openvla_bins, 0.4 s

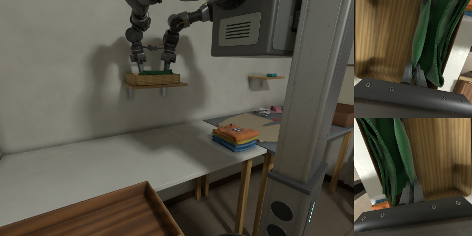R -69 -269 1116, -18 94 29, -48 -34 81, 7. L -199 -248 1049, 11 89 44, 47 34 -81, 8. Base. Camera 1234, 0 -96 -29

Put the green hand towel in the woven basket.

117 131 150 148 125 138 10 117 131 149 150 125 139 10 128 128 128
